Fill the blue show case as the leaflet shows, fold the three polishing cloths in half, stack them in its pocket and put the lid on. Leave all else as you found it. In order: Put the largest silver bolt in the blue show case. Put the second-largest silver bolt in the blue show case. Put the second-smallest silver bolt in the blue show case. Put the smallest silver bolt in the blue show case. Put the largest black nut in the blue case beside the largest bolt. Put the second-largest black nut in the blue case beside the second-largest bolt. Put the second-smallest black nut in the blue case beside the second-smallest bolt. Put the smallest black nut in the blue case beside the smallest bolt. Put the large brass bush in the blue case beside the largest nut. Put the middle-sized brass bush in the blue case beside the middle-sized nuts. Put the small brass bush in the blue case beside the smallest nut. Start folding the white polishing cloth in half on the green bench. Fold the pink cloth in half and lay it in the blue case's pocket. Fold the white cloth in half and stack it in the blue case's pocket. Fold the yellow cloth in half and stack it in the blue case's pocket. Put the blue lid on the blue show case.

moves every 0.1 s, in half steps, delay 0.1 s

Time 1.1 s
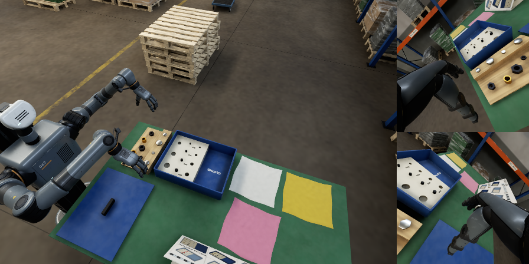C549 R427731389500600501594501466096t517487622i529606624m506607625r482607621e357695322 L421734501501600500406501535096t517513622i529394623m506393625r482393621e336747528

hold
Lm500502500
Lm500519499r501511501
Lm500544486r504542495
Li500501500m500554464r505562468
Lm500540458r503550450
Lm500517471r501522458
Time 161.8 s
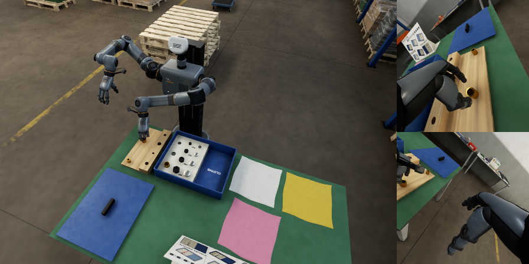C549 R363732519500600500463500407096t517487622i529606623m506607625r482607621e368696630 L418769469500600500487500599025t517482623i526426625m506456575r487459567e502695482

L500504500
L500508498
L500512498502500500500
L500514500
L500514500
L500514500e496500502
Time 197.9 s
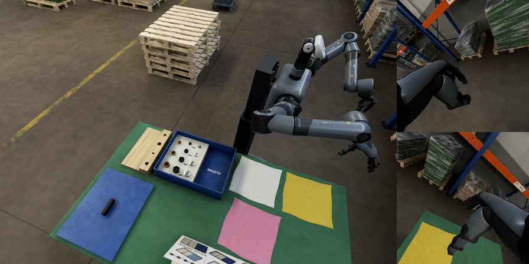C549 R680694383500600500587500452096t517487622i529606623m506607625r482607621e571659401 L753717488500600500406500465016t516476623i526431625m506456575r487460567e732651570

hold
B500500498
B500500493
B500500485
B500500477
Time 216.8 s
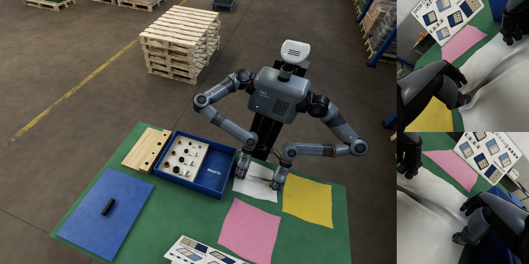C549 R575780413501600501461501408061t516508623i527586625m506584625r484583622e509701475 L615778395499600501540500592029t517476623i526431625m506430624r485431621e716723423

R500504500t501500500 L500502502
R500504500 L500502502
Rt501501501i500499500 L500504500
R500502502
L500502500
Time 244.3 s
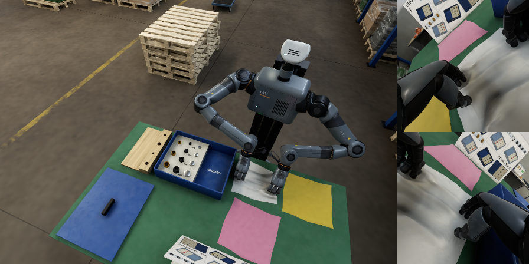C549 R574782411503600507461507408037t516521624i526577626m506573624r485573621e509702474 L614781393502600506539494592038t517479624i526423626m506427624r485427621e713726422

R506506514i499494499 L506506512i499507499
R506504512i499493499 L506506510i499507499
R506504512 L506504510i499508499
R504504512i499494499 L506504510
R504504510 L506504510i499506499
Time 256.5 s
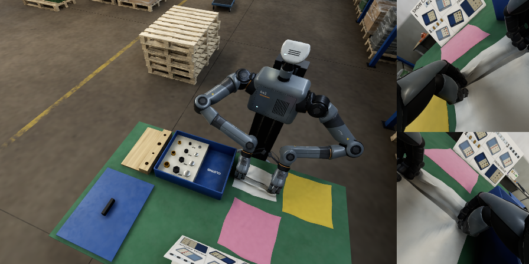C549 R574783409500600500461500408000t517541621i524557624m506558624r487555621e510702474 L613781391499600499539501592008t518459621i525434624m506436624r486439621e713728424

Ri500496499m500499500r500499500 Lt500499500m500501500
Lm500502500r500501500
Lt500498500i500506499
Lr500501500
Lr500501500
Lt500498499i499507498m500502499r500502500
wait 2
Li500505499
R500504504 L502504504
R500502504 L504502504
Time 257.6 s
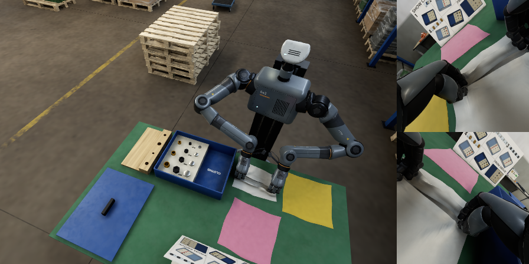C549 R574783409500600500461500408000t517541621i524557624m506558624r487554621e510702474 L613781391499600499539501592001t518456621i525437624m506440623r486442621e713728424

L502502502
R500502502
R500500502 L502500500
R500498502 L502498500
R500496500 L500496500
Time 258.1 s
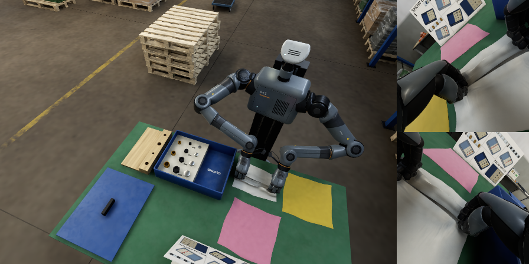C549 R574783409500600500461501408000t517541621i524556624m506557624r487554621e510702474 L613781391499600500539500592000t518456621i525440623m506440623r486442621e714728424

R500492500r500499500 L500492500
R500492500 L500492500
R500494500 L500492500
R500494500 L500494500
R500494500 L500494500
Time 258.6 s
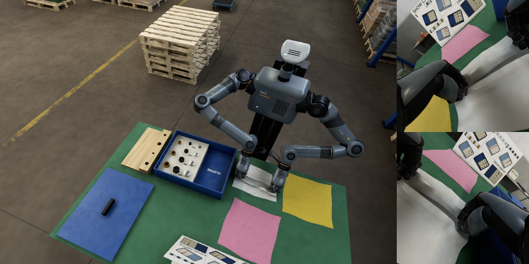C549 R574781409500600501461501408000t517542621i524556624m506557624r487553621e510701474 L613780391499600500539501592000t518456621i525441623m506440623r486442621e714728424

R500494500 L500494500
R500492500 L500494500
R500492500 L500492500
hold
hold
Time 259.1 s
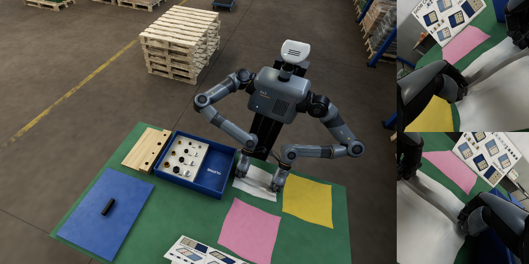C549 R574779409500600501461501408000t517541621i524556624m506557624r487553621e509700474 L613778391499600500539500592000t518456621i525441623m506440623r486442621e714727423

hold
Ri500497499
hold
hold
hold
hold
hold
hold
hold
hold
hold
hold
Rm500499500
hold
hold
Rt501503499
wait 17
R500496500 L500496500
R500492500 L500490500
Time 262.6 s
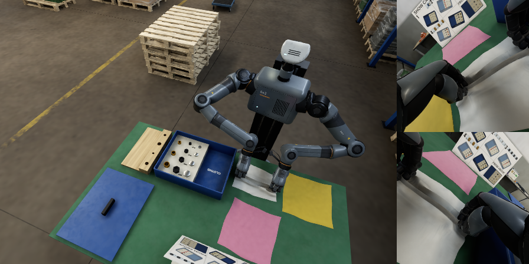C549 R574779409500600501461501408000t517542621i524556624m506556624r487553621e509700474 L613778391499600500539500592000t518456621i525441623m506440623r486442621e714727423

R500486500 L500486500
R500482502 L500484500
R500480500 L500482500
R500482500 L500482500
R500482500 L500482500
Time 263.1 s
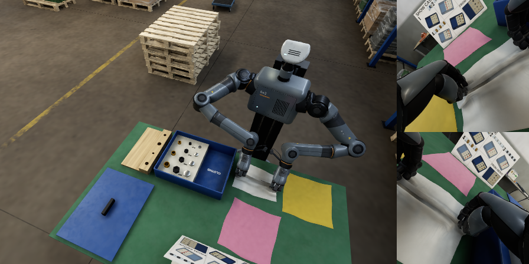C549 R574775409500600500461501408000t517542621i524556624m506556624r487553621e509698474 L613774391499600500539500592000t518456621i525441623m506440623r486442621e714726422

R500482500 L500482500
R500482500 L500482500
R500482502 L500482500
R500482502 L500482500
R500482500 L500482500
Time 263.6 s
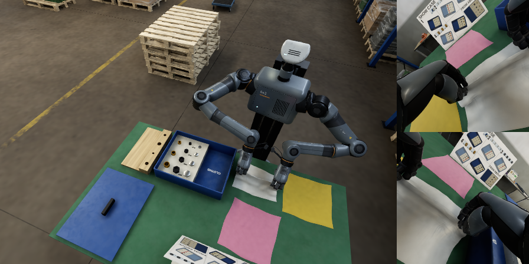C549 R574770409500600501461501408000t517542621i524556624m506556624r487553621e508695475 L613769391499600500539500592000t518456621i525441623m506440623r486442621e714724421

R500482500 L498480502e496518510
R500482500 L498482502e490544528
R500486500 L500486500e488548532
R500490500 L500490500e488538526
Le494520514
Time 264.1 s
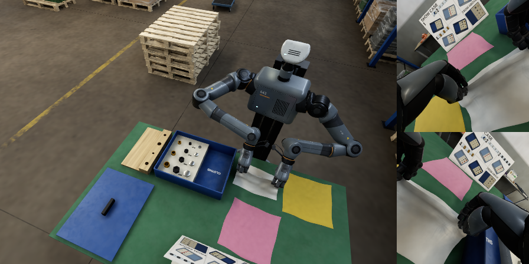C549 R574766409500600500461501408000t517542621i524556624m506556624r487553621e508693475 L613764391499600500539500592000t518456621i525441623m506440623r486442621e712731426

hold
hold
hold
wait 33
R498504498 L500506496
R498512494 L498512492
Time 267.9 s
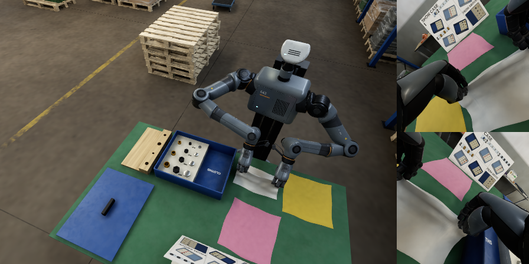C549 R574765409500600501461501408000t517542621i524556624m506556624r487553621e507692475 L613764391499600500539501592000t518456621i525441623m506440623r486442621e712733427

R498516492 L494514490
R496516490 L494516490
R494516490 L496516490
R496516490 L496516490
R496516492 L494516490
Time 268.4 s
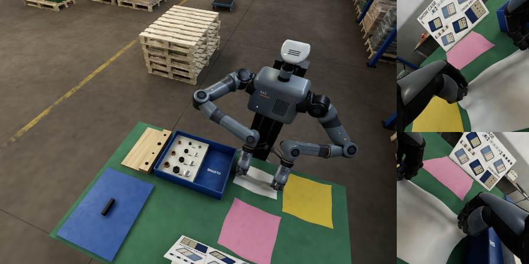C549 R573769407500600501461501408000t517542621i524556624m506556624r487553621e508694474 L612768388499600500539500592000t518456621i525441623m506440623r486442621e711734427

R496516492 L494516490
R496516490 L496516488
R496516490 L496514488
R496514492 L496516490
R496514492 L496516490
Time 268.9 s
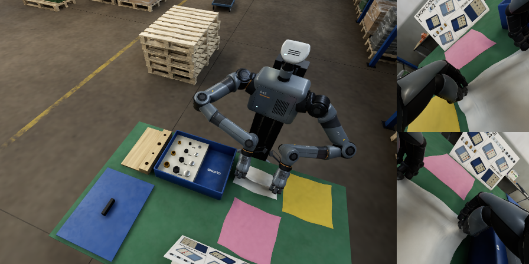C549 R572774404500600501461501408000t517542621i524556624m506556624r487553621e509697473 L610772385499600500539500592000t518456621i525441623m506440623r486442621e709736427

R496516492 L494516490
R496516490 L494514490
R496516490 L496516490500502500500
R498516492 L496516490
R496514492498500500500 L496514490
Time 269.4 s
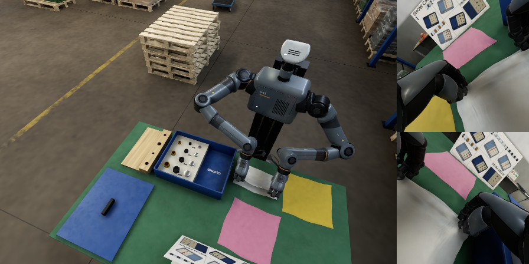C549 R570778402500600501461501408000t517542621i524556624m506556624r487553621e510699473 L609777382500600500539500592000t518456621i525441623m506440623r486442621e708737427

R496512494 L496512492
hold
R500502498 L500502498
hold
hold
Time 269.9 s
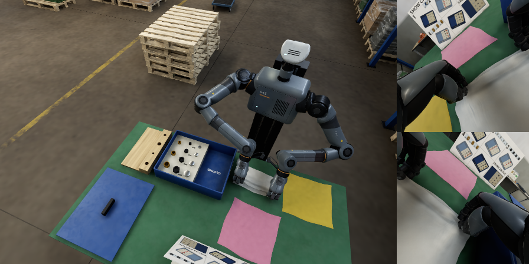C549 R570781400500600500461500408000t517542621i524556624m506556624r487553621e511700472 L608779380499600500540500592000t518456621i525441623m506440623r486442621e706737426

hold
Rt501503500
Rt501498501i500501500m500503500r500504500 Lt500504501i500498500m500498500r500497500
Rt500489502i501508501m500509501r499511500 Lt499513502i501494501m500494501r499492501
Rt500484502i501512501m500512501 Lt499518502i501491501m500491501r499490500
Rt500486502i501511501r499512500 Lt499515502i501492501m500493501r499492500
Lt500508501
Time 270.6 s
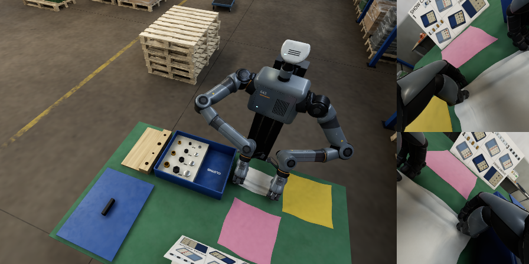C549 R570781400500600500461500408015t517532623i525563624m506564625r486562621e511700472 L608779380499600500539500592016t517467623i525435624m506434624r486435621e707737426

Rt500495500
hold
Rt500499500
hold
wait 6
R500490500 L500490502
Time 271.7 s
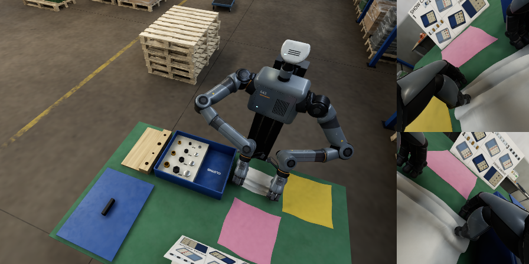C549 R570781400500600500461500408028t517524624i526569625m506569625r485569621e511700472 L608779380499600500539500592028t517475624i526431624m506431624r485431621e707737426

R500478500 L500480500
R500468500 L500470500
R498462498 L498462496
R496460482 L494458480
R492466462 L492464464
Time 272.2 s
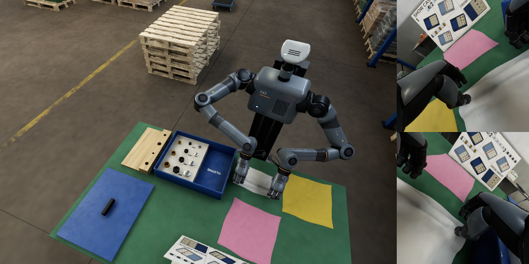C549 R570774400500600500461500408029t517524624i526569625m506569625r485569621e510697473 L608773380499600500539500592028t517475624i526431624m506431624r485431621e706736425

R488480446 L490480448
R484494438 L486494438e480490470
R482500434500502500500 L484498434
R484500434 L486500436
R484500436 L486500436500502502500
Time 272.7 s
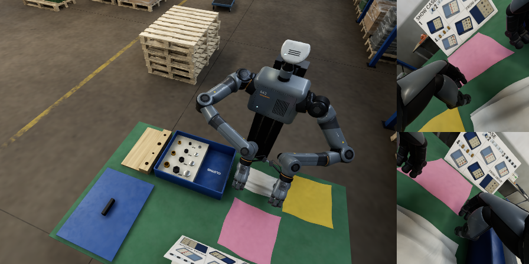C549 R566770385500600500461501408029t517524624i526569625m506569625r485569621e513695468 L605768366500600500540500592028t517475624i526431624m506431624r485431621e701734417

R484500436500502500500 L486500436
R482500434 L486500436
R484500436 L486500436
R482500436 L484500436
R482500436 L486498436498502500500
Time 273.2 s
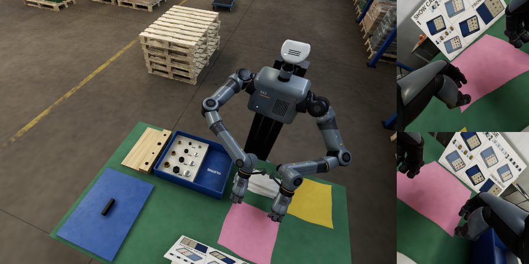C549 R562770367501600501460501409029t517524624i526569625m506569625r485569621e521697460 L601768348499600501541500591028t517475624i526431624m506431624r485431621e693733410

R484500436498502500500 L486500436
R484502436 L486504438
R486510442 L486512444
R486520448 L486518452
R488526462 L488524464
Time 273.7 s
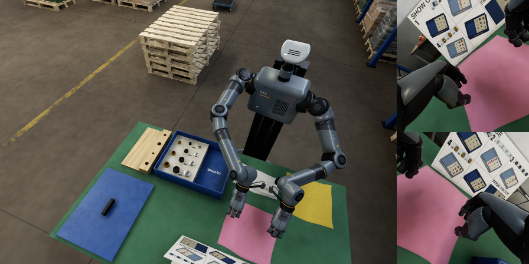C549 R557771350501600501459501409029t517524624i526569625m506569625r485569621e534699452 L597770331499600501541500591028t517475624i526431624m506431624r485431621e682730404

R490526474 L492524474
R494520482 L494522484
R496516488 L496514490
L498508496
L500502498e502494496
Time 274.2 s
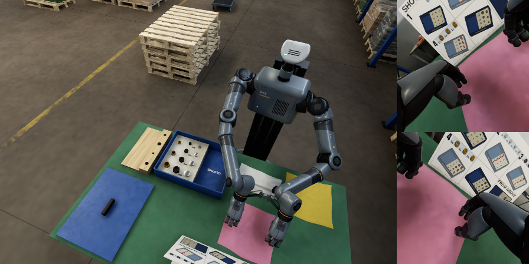C549 R555777342501600501459501409029t517524624i526569625m506569625r485569621e545704448 L594776324499600500541500591028t517475624i526431624m506431624r485431621e676730403

R500500500
hold
hold
R500506500 L500506500
R500512500 L500512500
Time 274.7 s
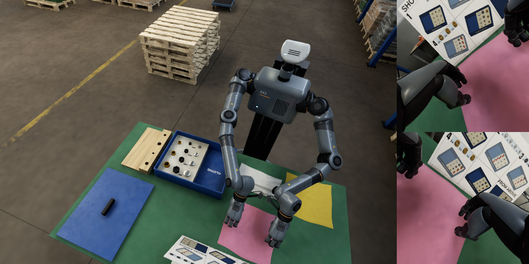C549 R555778342501600500459501409029t517524624i526569625m506569625r485569621e545704448 L594776323499600500541500591028t517475624i526431624m506431624r485431621e676730402

R502514500 L500514500500502500500
R500514500 L500512500
R500514502 L498512502
R500512502 L498512502
L500508500
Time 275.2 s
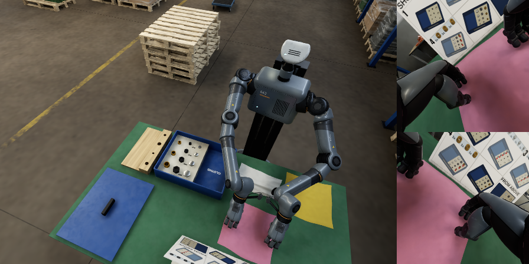C549 R555781342501600500459501409029t517524624i526569625m506569625r485569621e547705448 L594779323499600500542500591028t517475624i526431624m506431624r485431621e676731403

hold
hold
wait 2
R500500500
R500502500 L500502500
R500504500 L500504500
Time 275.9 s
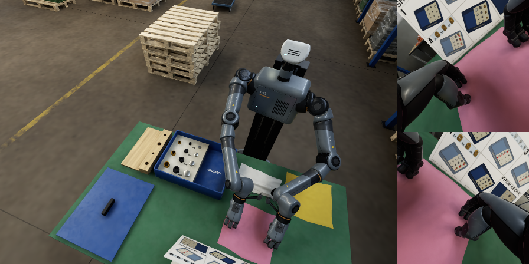C549 R555782342501600500459500409029t517524624i526569625m506569625r485569621e548706448 L594780323499600500542501591028t517475624i526431624m506431624r485431621e675731403

R500506500 L500506500
R500506500 L500506500
R500508500 L500508502
hold
Rt500501500 L500508500500500500500i500501500
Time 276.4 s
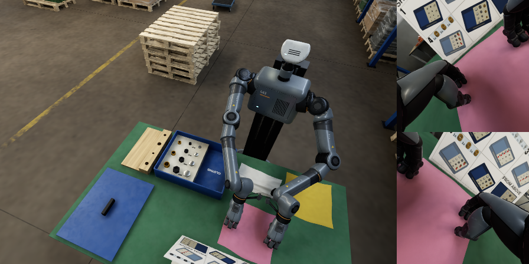C549 R555783342501600500459500409029t517524624i526569625m506569625r485569621e549706447 L594781323499600500542501591028t517475623i526430624m506431624r485431621e675731403

hold
L500510500t500501500
hold
R500508500
Rt500501499
Rt500504500i500497500m500497500r500497500 Lt500499500i500503500m500503500r500503500
R500508500t500505500i499494500m500495500r500494500 Lt500496500i500505500m500505500r500505500
R502508502m500495500 L502508502r500505500
Rt500507500i499493500m500494500r501494500 Lt500495500i499506500m500505500r500505500
R500508502i499492499m500495499r501494500 L502510504t500496500i500501499m500505500r500505500
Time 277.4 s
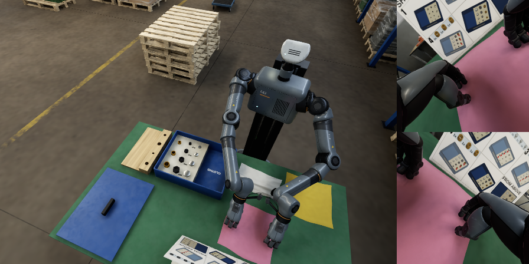C549 R555783342501600500459500409024t516526624i525567625m506565625r486564621e549706447 L594781323498600499542502591024t517473623i525431625m506435625r486435621e675732403

R500508504t501502499i500497499m500494500r501494500 Lt500496500m500505500r500505500
Rm500495500r501494500 L502510504t500496500m500505500r500505500
R500506504500502500500m500495500r501494500 L502508504t500496500m500505500r500505500
R500506504m500495500r501494500 L502508502500500500500t500496500i500499500m500506500r500505500
R500508504498500500500m500495500r501494499 L502508504498500500500t500496500m500501499r500505500
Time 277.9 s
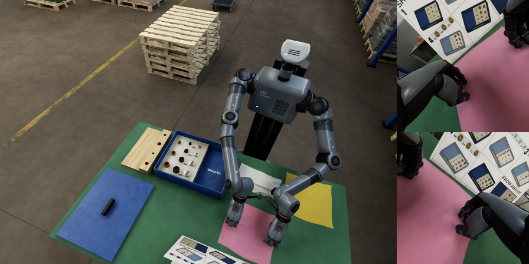C549 R556783343501600499458500409015t517529623i525564625m506556625r487555621e547706448 L594781324498600499542502591016t517468624i525432624m506440625r487443621e676732404

Rm500495500r501494499 Lt500496500r500505500
R502508506t500501500i500498499m500499499r500502500 L504508506t500496500i500499500r500505500
R502508504500500502500t500505499i500496499m500498498r500503500 L502508502500500500500t500497500r500505500
Rt501509498i500495499m500497498 Lt500497500
Rt501509498i500495499 L500508500498500500500t500497500i500499500
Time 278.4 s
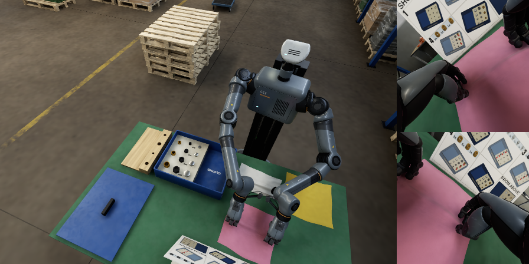C549 R556783344500600498458498409011t517530623i525562624m506553624r487551621e545706449 L595781325498600498542503591009t517461623i526431624m506441624r487451621e677732404

L500508498t500496500
R498506498t500506499m500498500r500499500
R498508498i500499500 Lt501495500i500499500
Ri500498500m500498500 Lt501497499i500501500m500501500r499488500
Rt500504499m500498500r500498500 Lt501492497i500504499m500502499r499489500
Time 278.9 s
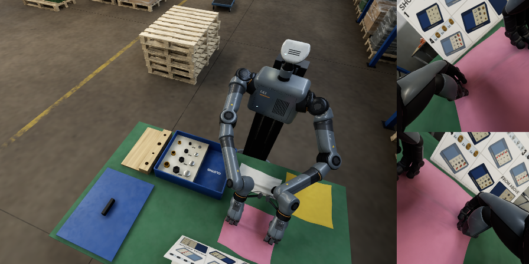C549 R556783344500600498458498409000t517538622i524557623m506550624r487551621e545706449 L595781325498600497542504591008t516459624i526429624m506441624r487452621e678733405

Ri500498500 Lt501489496i499506499m500503499
R500508500500500500500m500498500
Rt500502500i500499500m500498500r500499500
Ri500499500r500499500 L500504498
Rt501502500i500498500 Lm500502500
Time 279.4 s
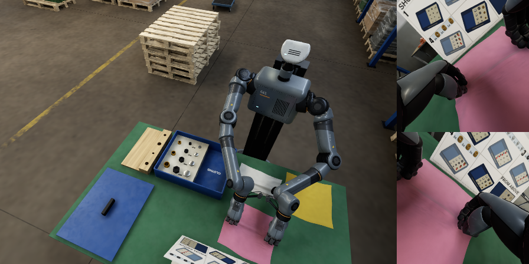C549 R556783343499600497459497409000t517541621i524555623m506548624r487549621e545706449 L595782325498600497542504591000t517452622i525435623m506443624r486442621e678733405

Rt501503499m500497499r500499500
Rr500499500
Ri500498499r500499500 Li500501500
R500504502t500503499 L500500500
R500500502 L500496500r500501500
R500496500 L500492498
R500492500 L500488498
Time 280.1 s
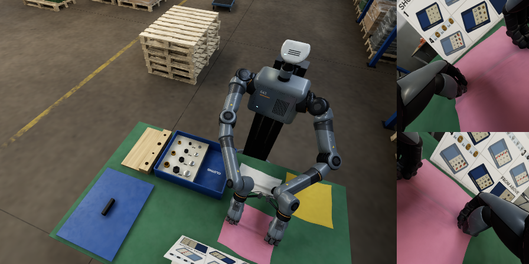C549 R556783344499600497459497409000t517541621i524553623m506547624r487548621e544706449 L595781325498600497542504591000t517451621i525436623m506443624r486442621e678733405

Lt500503502i500501501m500504500r500505500
R500496502 Lr501506500
Li500502501m500505500r501506500
Rt499497502i500501501m500500501 Lt499503501i500503501r500502500
Rt499498502i500499501 Lt499503500i500504500
